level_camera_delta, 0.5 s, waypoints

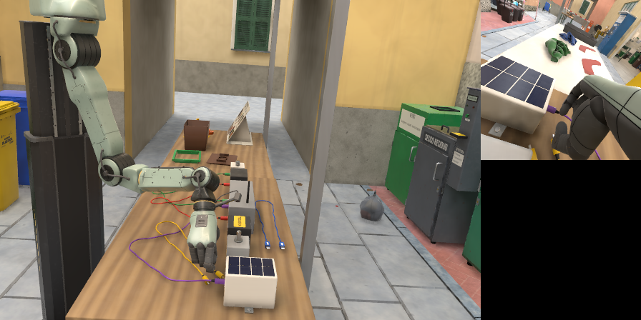R -37 631 974, 17 98 -6, -14 -3 -99, 6, tips 19 38 127, 24 72 131, 8 54 78, -14 51 70. Base. Camera 697, 2 29 96, 100 -7 0

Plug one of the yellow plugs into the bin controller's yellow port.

R500522556500492495517t503489502i499512500m500499510r500498509 B500500500
